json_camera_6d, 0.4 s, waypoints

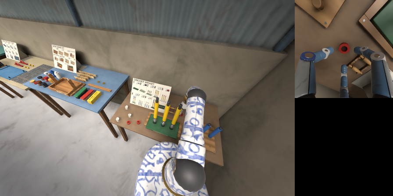R 363 140 1021, 0 66 75, -98 -14 13, 60, tips 0 -38 147, 33 19 147, -33 20 147. Base. Camera 918, 0 -66 -75
{"arm": {"position": [0.363, 0.140, 1.021], "rotation": [-0.191, 0.734, -0.652, -0.982, -0.141, 0.129], "gripper": 0.060, "thumb": [0.000, -0.038, 0.147], "index": [0.033, 0.019, 0.147], "middle": [-0.033, 0.020, 0.147]}, "base": [0.000, 0.000, 0.000]}

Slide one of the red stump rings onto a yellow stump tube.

{"arm": {"position": [0.363, 0.163, 1.044], "rotation": [-0.192, 0.734, -0.651, -0.981, -0.141, 0.130], "gripper": 0.044, "thumb": [0.000, -0.029, 0.147], "index": [0.024, 0.014, 0.147], "middle": [-0.026, 0.015, 0.147]}, "base": [0.000, 0.000, 0.000]}
